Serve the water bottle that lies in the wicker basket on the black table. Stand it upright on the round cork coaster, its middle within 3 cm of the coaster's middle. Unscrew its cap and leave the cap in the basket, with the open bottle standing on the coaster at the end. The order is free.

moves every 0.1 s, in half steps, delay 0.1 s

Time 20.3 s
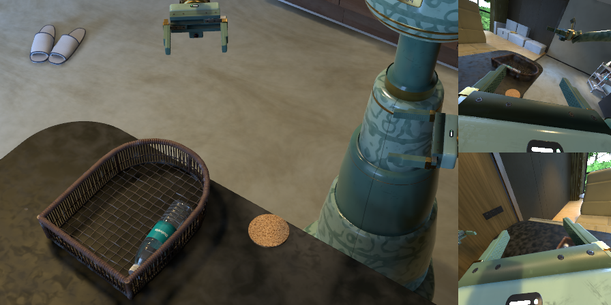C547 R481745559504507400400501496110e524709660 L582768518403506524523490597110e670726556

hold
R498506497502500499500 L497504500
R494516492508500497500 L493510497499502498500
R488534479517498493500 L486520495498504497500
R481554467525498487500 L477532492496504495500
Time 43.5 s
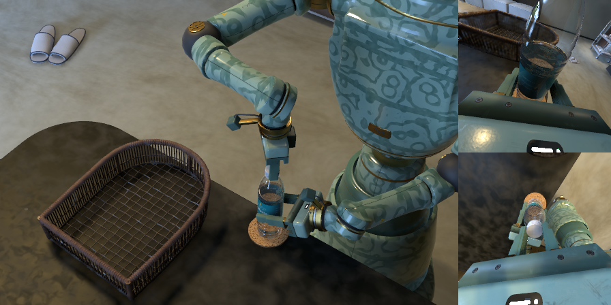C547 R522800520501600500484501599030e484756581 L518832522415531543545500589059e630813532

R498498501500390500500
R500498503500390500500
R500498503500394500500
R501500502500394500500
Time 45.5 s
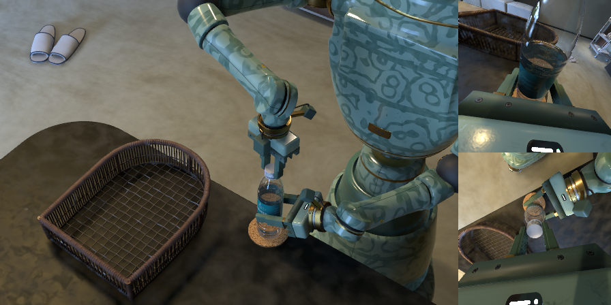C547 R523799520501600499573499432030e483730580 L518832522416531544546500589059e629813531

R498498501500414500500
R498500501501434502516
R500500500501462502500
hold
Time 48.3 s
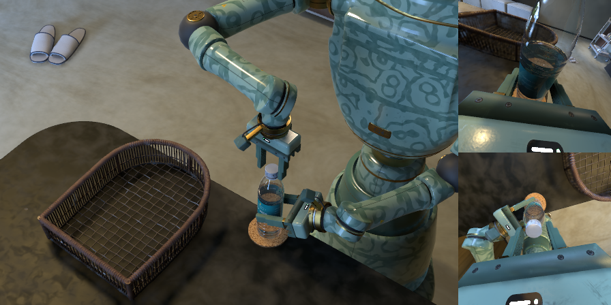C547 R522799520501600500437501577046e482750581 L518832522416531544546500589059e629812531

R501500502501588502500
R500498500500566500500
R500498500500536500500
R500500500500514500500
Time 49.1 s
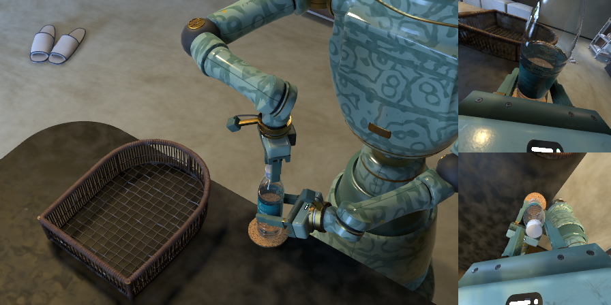C547 R522799520501600500482500598046e483754581 L518832522416531544546500589059e629812531

R500500500500500500460
R500500500500500500490
R501500502500496500490
R501500502500476500490
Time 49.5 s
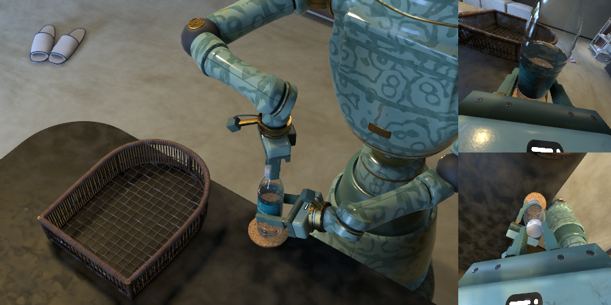C547 R522799520501600500482500598030e483754581 L518832522416531544546500589059e629812531

R498498501500452500500
R498498501500424500500
R500498500500404500500
R501498502500392500500
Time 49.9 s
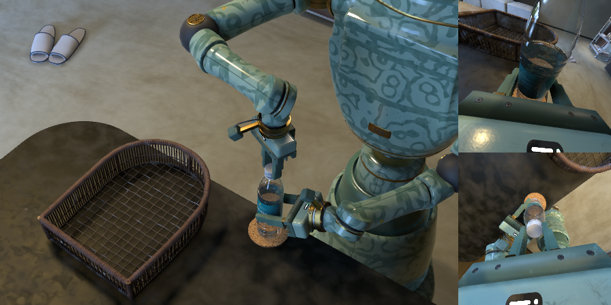C547 R522799520501600500444501583030e483751581 L518832522416531544546500589059e629812531

R501498502500392500500
R500498500500392500500
R500498500500390500500e499478498
R500498500500390500500
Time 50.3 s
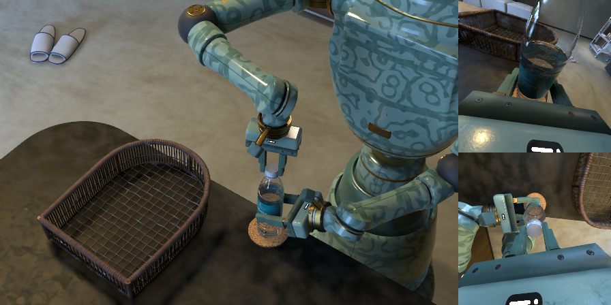C547 R522799520500600500402500519030e482745580 L518832522416531544546500589059e629812531

R500498503500390500500
R500498503500390500500
R498498501500390500500
R500498500502390499500
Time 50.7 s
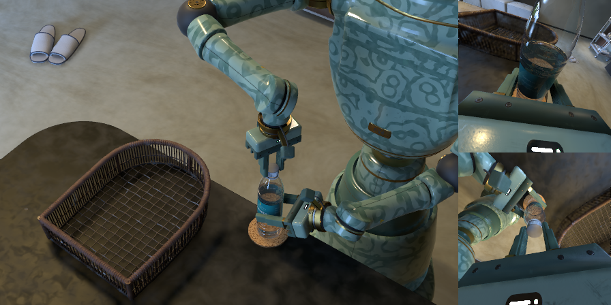C547 R522799520500600499417500444030e482740580 L518832522416531544546500589059e629812531

R500498500502390499500
R501498502500390500500
R500496503500392500500
R500496503500390500500
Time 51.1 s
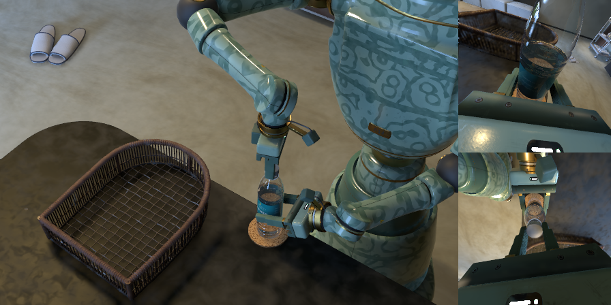C547 R522798520501600499492499400030e482733580 L518832522416531544546500589059e629812531

R500496500503392500500
R501496502503392500500
R500496500501390502500
R500496503500390500500
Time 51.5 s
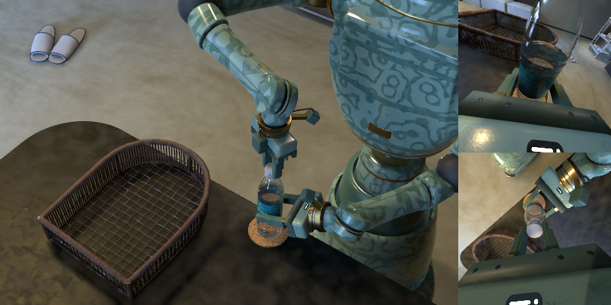C547 R523798520501600500557499418030e483730579 L518832522416531544546500589059e629812531

R498498501500394500500e503488498
R498498501500410500500
R500498500500432500500
R501496502500464500500
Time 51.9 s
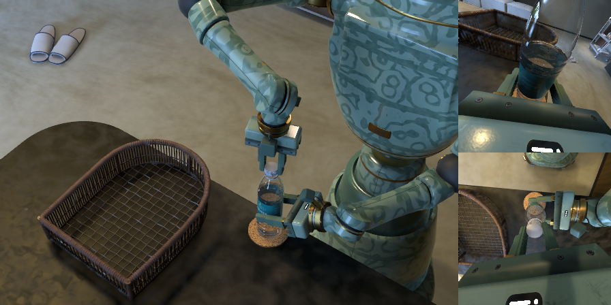C547 R522798520501600500596499474030e483727579 L518832522416531544547500589059e629812531

R500494500
R500492500
R500492500
hold
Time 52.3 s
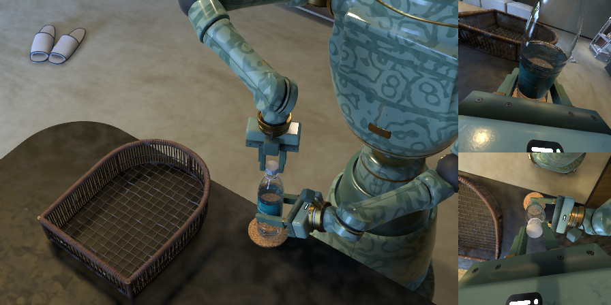C547 R522797520501600500599499483030e483725579 L518832522416531544546500589059e629812531

hold
hold
R500492500
R498484501
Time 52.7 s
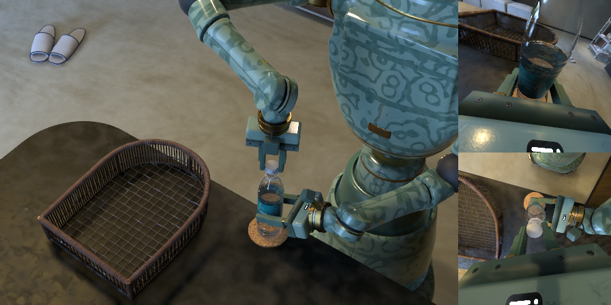C547 R522796520501600500599499483030e483725579 L518832522416531544546500589059e629812531

R488476504500504503500
R473474507496510505500 L501502502499500498540
R444490511488522511500 L501502502499500498540
R416514516483532514500 L500500500498500501533
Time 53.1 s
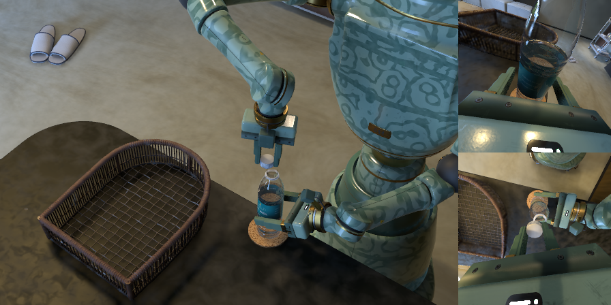C547 R518792521498600498598501478030e483723582 L518832522416531544546500589092e629812531

R397534518480536517500 L500498500
R388548516480536517500
R389558513479534515500
R392564511479532512500
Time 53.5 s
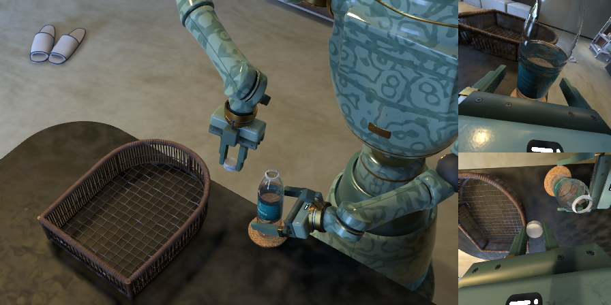C547 R497800524485598486588507454030e477726594 L518832522416531544546500589110e630812531

R395568509481528511500
R399570506483524510500 L502500499
R401574502484520509500 L509496496
R401576502486520508500 L519492492
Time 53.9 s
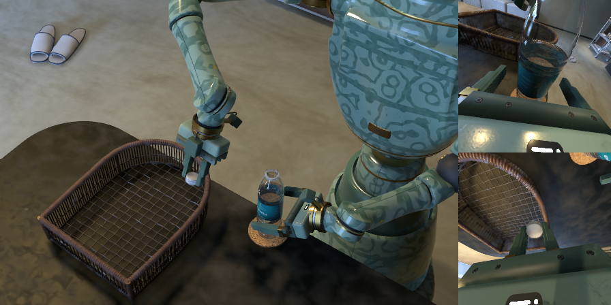C547 R475814526475594478577506437030e475735604 L519832522416531544546500589110e630812531

R405578502485518506500 L533488484
R407580501485518506500 L548482475
R416580499486516505500 L564476466e552508483
R429580497489512505500 L574472462e558506481
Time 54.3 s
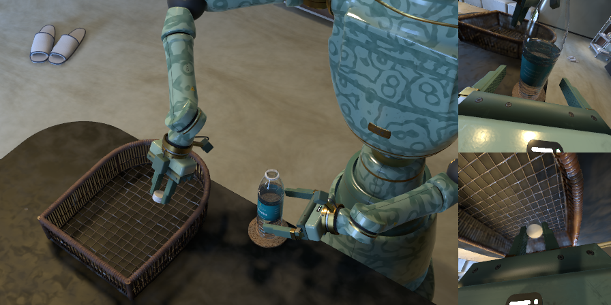C547 R455830526468591473568502427030e475746606 L527829518416531544546500589110e636814529

R452580495492506503500 L577470459e561502476
R474572494495504504500 L575472461e562498473
R490558493 L569474465e556494475
R496542495 L559476470e546494479
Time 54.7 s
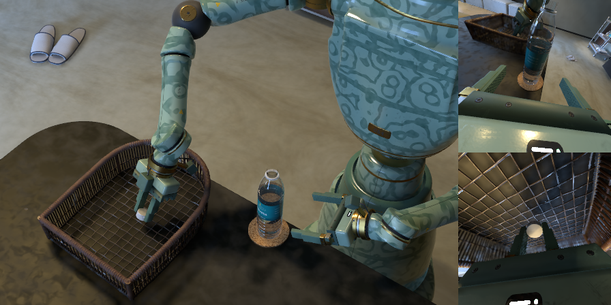C547 R446846526464589470564500423030e477756601 L542823510416531544546501589110e648814525

R499526496 L542482480e531494485
R500516497 L525490487e519496489
L511496495e508498494
R500512500 Le500500497
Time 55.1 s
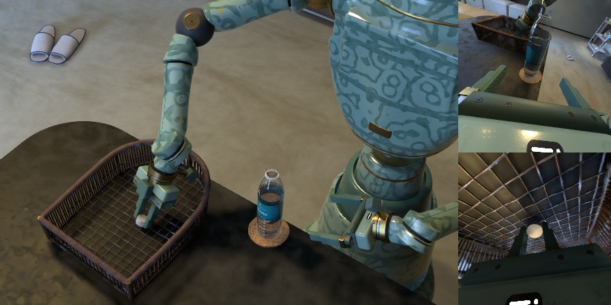C547 R446850525464588470564500423030e479760599 L550820506416531544546501589110e656813521

hold
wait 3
L496500498
R502512499
hold
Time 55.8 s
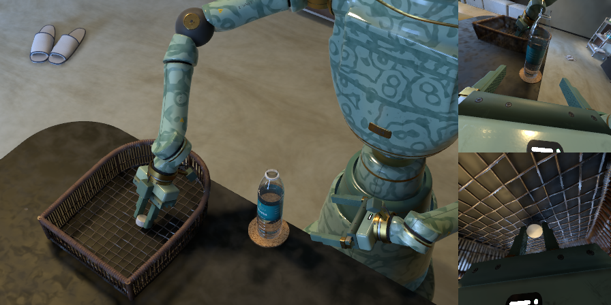C547 R446850525464588470564500423030e478759599 L550820506416531544546500589110e656813521

hold
R502512499500498497528
hold
hold
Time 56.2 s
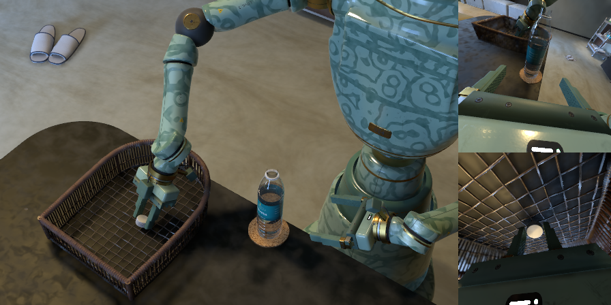C547 R446851525465589470564500423051e478760599 L550820506416531544546500589110e656813521

hold
R500496500
R501486502
R505466504
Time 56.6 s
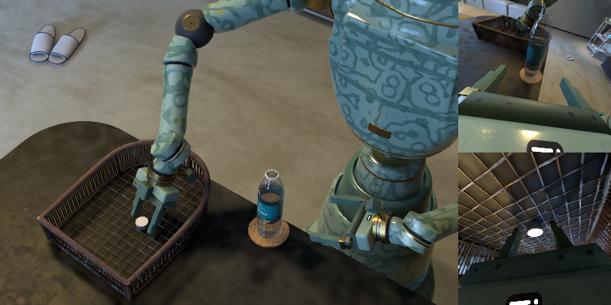C547 R446850525465589470564500424058e478759599 L550820505416531544546500589110e656813521

R509444509
R511426509500500500507
R513412511
R513404511500500500520
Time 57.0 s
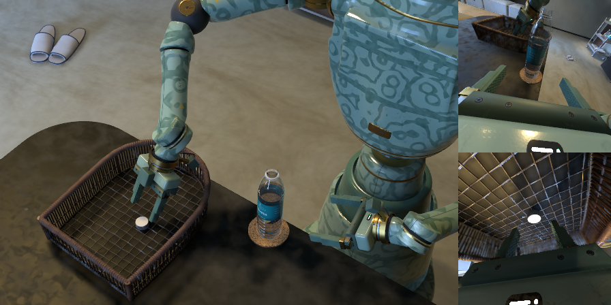C547 R448836527465589470565500424065e475751605 L550820506416531544546500589110e656813521

R514400512
R514406512500500500519
R511416509
R509436506502500499506
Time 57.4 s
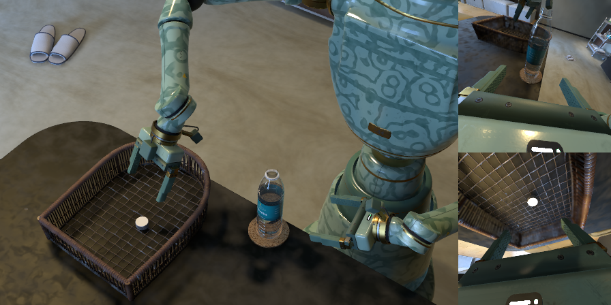C547 R450819529464588470565500424104e474743612 L550820506416531544546500589110e656813521

R506458505
R505476504
hold
hold
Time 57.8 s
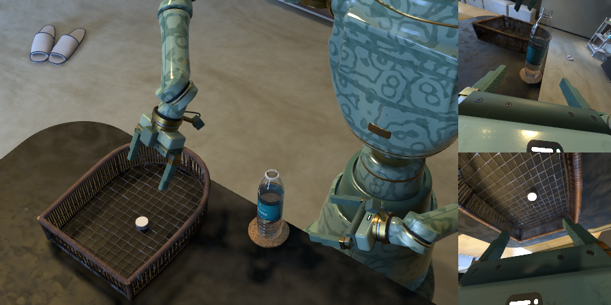C547 R451811530465589470565500424110e474739615 L550820506416531544546500589110e656813521

hold
hold
hold
hold
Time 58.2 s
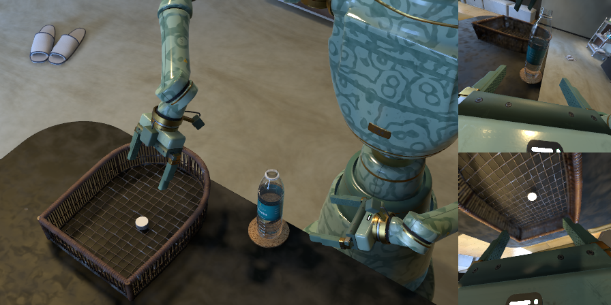C547 R451811530465589470565500424110e474739615 L550820506416531544546500589110e656813521

hold
hold
hold
hold
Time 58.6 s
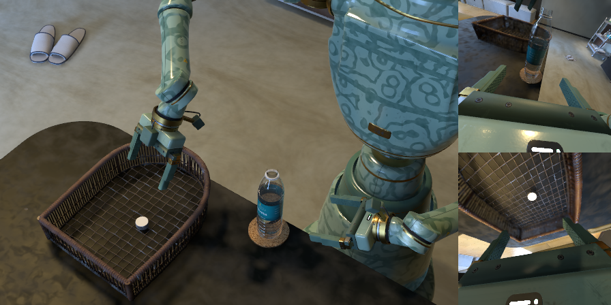C547 R451811530465589470565500424110e474739615 L550820506416531544546500589110e656813521

done
